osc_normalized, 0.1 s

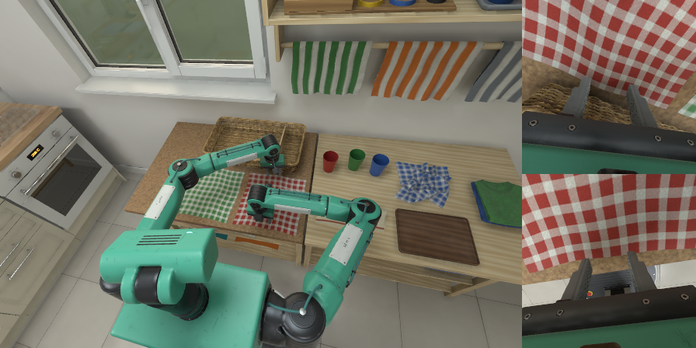R 448 -40 56, 0 1 -100, 0 -100 -1, 48. L 692 -42 75, 2 -1 -100, -21 98 -1, 49. Base. Camera 19 -242 1038, 55 22 -80, 23 -97 -11

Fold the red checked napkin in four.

[0.000, 0.000, 0.000, 0.000, 0.000, 0.000, 0.13, 0.005, -0.004, -0.023, 0.001, 0.008, -0.072, 0.11, 0.000, 0.000, 0.000]
